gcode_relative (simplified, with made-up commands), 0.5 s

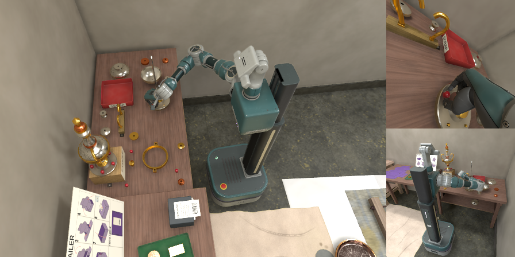R 511 -297 755, -8 -11 -99, 79 -61 0, 14, tips 15 27 125, 15 67 126, 7 45 67, -10 42 60, -22 41 54. Base. Camera 458 756 2165, -9 -51 -86, -98 18 0

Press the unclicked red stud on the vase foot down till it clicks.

G91 G1 X0.4 Y0.6 Z15.6 A0.0 B0.0 C0.0 S12.8
M100 (thumb) -0.3 1.2 0.0
M100 (index) 0.1 -1.0 -0.5
M100 (middle) 0.1 -1.4 4.9
M100 (ring) 0.1 -0.1 2.2
M100 (little) 0.3 -1.7 3.6
